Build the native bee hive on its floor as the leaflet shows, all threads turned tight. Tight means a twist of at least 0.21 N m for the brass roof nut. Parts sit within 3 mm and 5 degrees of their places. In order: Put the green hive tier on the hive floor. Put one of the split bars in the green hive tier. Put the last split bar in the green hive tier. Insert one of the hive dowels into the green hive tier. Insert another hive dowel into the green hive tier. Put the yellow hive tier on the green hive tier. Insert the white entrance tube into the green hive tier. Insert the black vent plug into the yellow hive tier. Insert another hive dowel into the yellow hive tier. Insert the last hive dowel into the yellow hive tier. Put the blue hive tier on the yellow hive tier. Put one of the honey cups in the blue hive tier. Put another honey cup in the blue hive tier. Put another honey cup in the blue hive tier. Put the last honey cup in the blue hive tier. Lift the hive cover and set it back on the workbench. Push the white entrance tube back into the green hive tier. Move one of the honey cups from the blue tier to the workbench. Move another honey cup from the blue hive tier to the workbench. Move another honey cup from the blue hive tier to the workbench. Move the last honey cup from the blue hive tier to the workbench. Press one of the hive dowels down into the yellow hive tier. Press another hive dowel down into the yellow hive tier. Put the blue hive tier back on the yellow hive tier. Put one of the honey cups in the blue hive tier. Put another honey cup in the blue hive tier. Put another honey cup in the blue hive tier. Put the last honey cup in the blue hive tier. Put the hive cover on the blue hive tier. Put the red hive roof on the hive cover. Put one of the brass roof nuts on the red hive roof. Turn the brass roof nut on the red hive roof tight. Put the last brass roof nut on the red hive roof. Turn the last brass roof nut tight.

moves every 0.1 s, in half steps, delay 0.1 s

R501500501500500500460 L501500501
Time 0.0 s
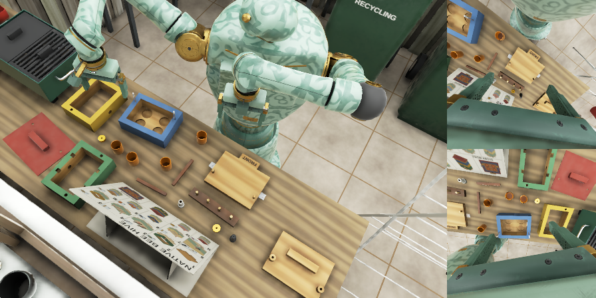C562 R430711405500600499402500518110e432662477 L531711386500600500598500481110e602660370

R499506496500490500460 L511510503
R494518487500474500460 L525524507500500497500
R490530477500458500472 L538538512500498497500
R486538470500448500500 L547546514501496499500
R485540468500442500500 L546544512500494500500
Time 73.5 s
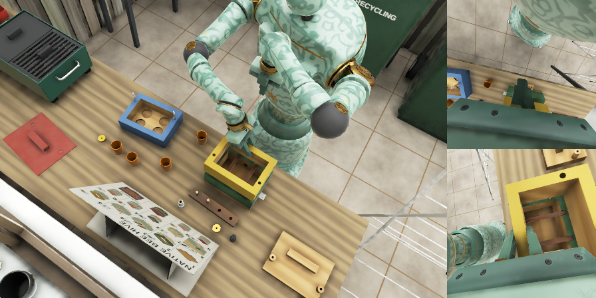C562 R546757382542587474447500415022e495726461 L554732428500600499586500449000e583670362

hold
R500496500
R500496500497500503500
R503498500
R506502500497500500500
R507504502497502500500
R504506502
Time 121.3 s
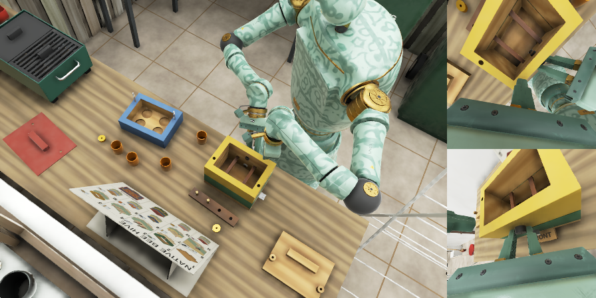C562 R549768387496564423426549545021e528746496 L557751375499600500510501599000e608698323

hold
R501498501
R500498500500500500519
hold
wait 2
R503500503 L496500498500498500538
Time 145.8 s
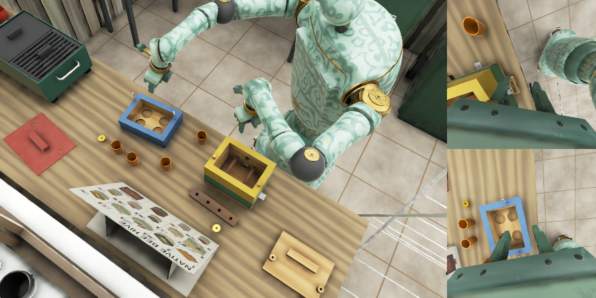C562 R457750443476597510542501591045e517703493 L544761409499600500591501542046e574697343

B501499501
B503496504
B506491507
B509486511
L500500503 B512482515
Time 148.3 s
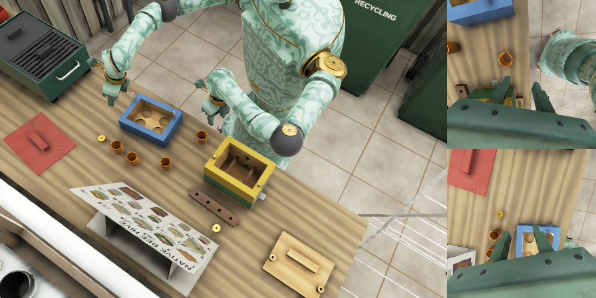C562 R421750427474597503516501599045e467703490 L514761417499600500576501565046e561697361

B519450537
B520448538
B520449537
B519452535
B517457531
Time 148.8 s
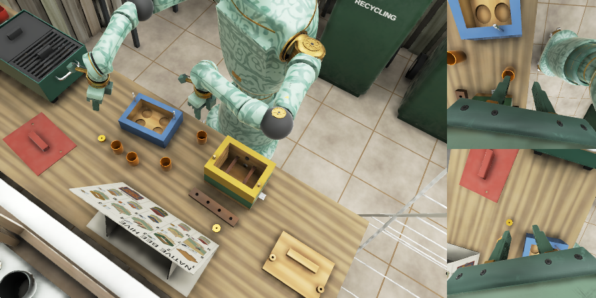C562 R408750421474597500503501600045e445703490 L501761424499600499566501575046e556697374

B513465525
B509476517
B505488509
B502492505
B501485510
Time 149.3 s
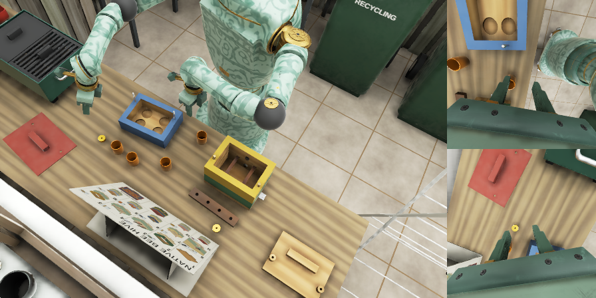C562 R401750417474597498496501600045e432703488 L494761426499600499561501579046e551697382

B503471519
B506457529
B508447535
B509441540
B509439542
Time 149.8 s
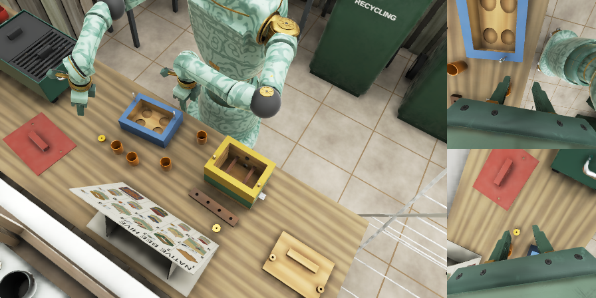C562 R395750415474597496487501599045e421703489 L487761433499600499554501584046e548697392

B509441540
B508447536
B506456529
B504469521
B502485510
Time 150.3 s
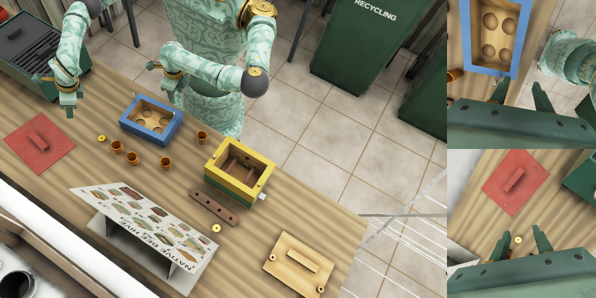C562 R386751412475597492474501597045e402703488 L475761441499600499542501591046e541697409

hold
hold
hold
hold
hold
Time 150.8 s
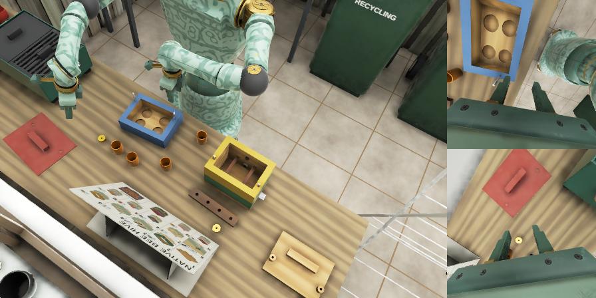C562 R386750411475597492473501596045e400703488 L475761442499600499541501591046e540697411

hold
L477508502
L453518505
L433528506
L430532506501502499500
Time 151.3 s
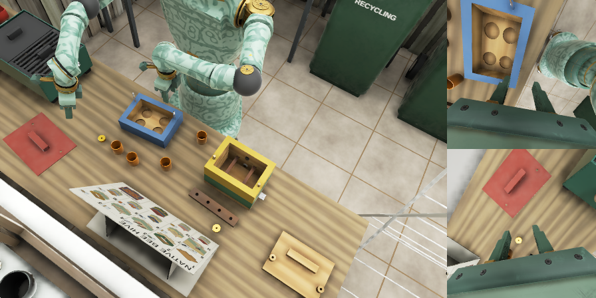C562 R386750412475597492473501596045e400703488 L468764442500600499541501591046e535698412

L447534504
L471534504
L490522501
L497510503
L499502501
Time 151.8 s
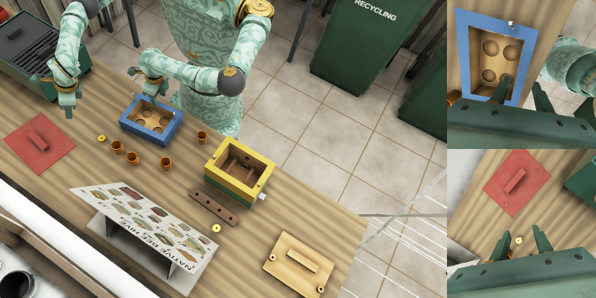C562 R386750411475597492473501596045e400703488 L459771442500600500542500591046e524703414

hold
hold
L500518500
L500538500497500500500
L501544501
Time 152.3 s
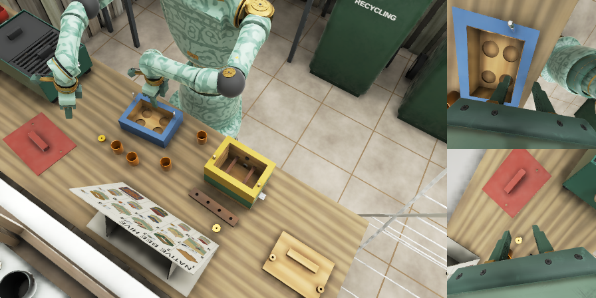C562 R386750412475597492473501596045e400703488 L458774442500600500542500591046e524704414

L501536501
L501520501
hold
hold
hold
L500512500
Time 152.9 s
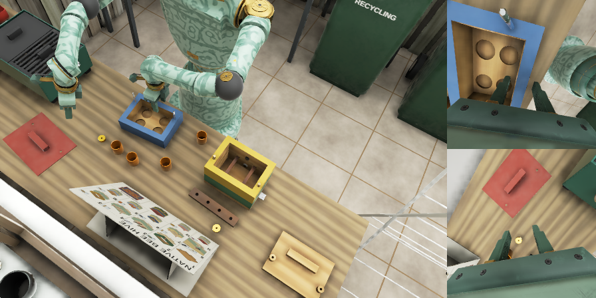C562 R386750412475597492473501596045e400703488 L459781443500600499542501591046e523709414

L500524500
L501528501
L501524501
hold
L500504503500500500460
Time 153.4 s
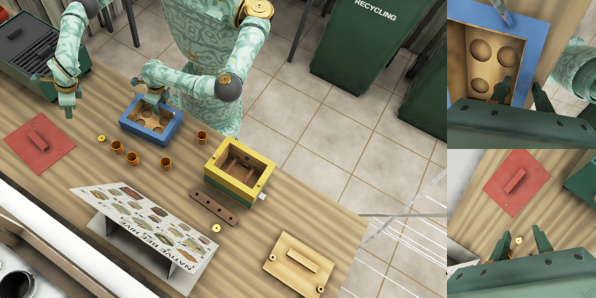C562 R386750412475597492473501596045e400703488 L459786442500600499542501591046e522712415

L500500503500500500460
L501500501500500500468
hold
L501498501
hold
L500492500
L503468497500496500500
L506442492500490500500
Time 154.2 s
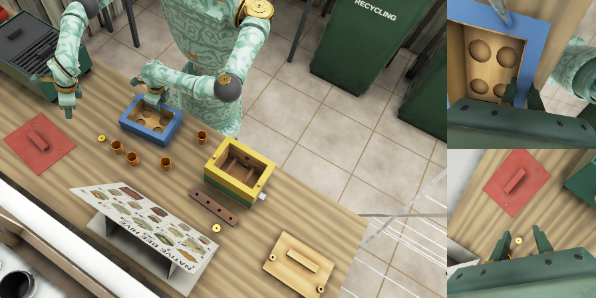C562 R386750411475597492473501596045e400703488 L459786443501600499542500591022e522712415

L517426477497470503500
L529422463497452503500
L535422455499442501500
L536424454497440500500
L539426454497438500500
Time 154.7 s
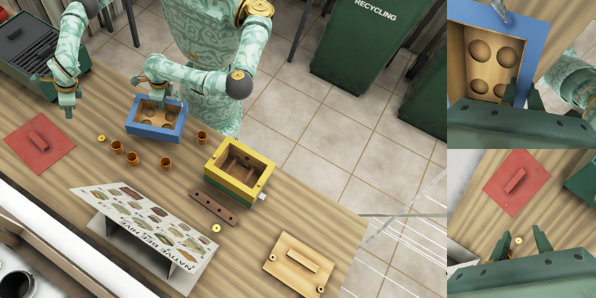C562 R386750411475597492473501596045e400703488 L464769436500600500512500599022e531703412

L538426452497438500500
L538426452499438501500
L538426452497440500500
L539428454497440500500
L539432451497438500500
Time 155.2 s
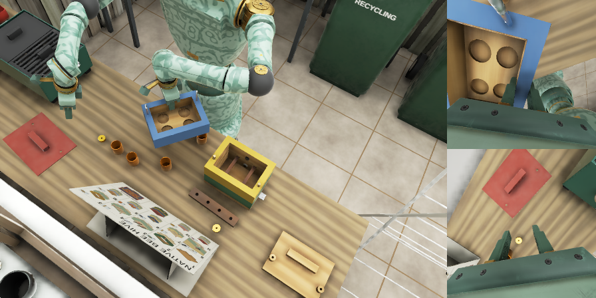C562 R386750411475597492473501596045e400703488 L474751424500600501457499591022e546695411

L544450444497438500500
L550468439499440499500
L556482434499440499500
L558490429497438497500
L560496430497438497500
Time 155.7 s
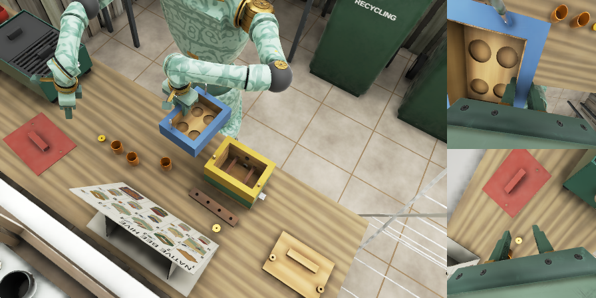C562 R386750411475597492473501596045e400703488 L486741409499600501416499554022e559692412

L559496431499440499500
L559496431499440499500
L559496431497440497500
L559496431497438497500
L559496431500440497500
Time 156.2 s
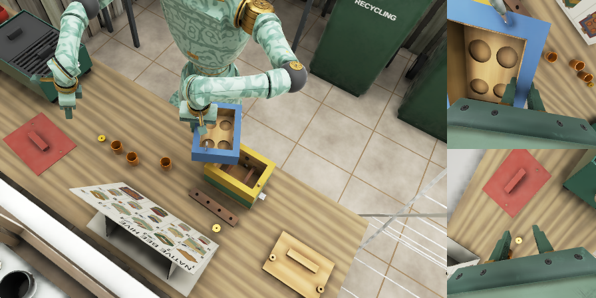C562 R386750411475597492473501596045e400703488 L501741390498600500400498501022e570694415

L559496431500440497500
L559496431500440497500
L559496431499440499500
L559496431499440499500
L559496434500440497500
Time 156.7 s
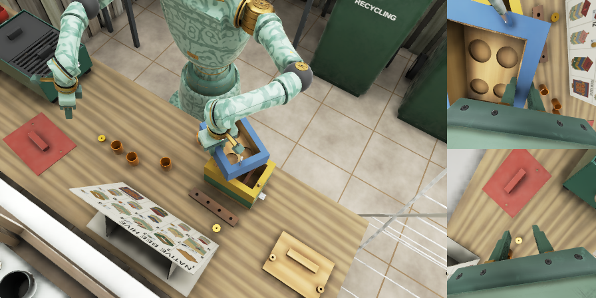C562 R386750411475597492473501596045e400703488 L516741371498600500415498448022e574696416

L554496438500444497500
L539504454500458497500
L524512473500474497500
L512510489500488497500
L504504496501496499500
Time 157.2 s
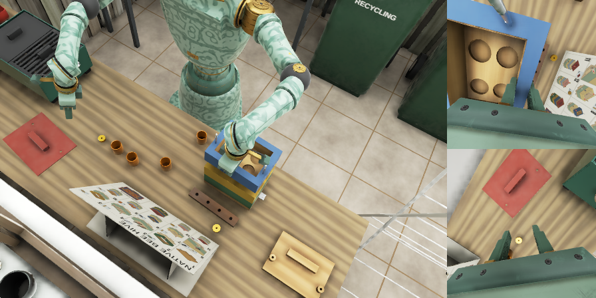C562 R386750411475597492473501596045e400703488 L528743357499600499445499417022e572697415

hold
L500496503
hold
L501494504503500497500
hold
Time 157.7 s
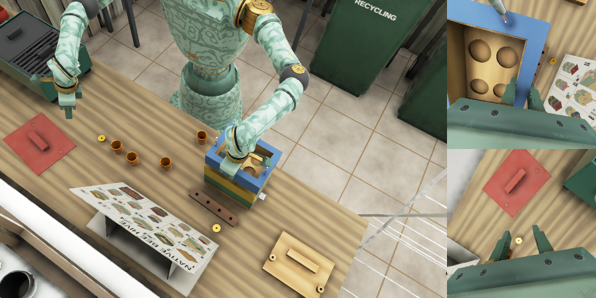C562 R386750411475597492473501596045e400703488 L528744356499600499447499416022e572697415

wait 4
L501494504
hold
hold
hold
L498498504
L496504504503500500500
L496508504
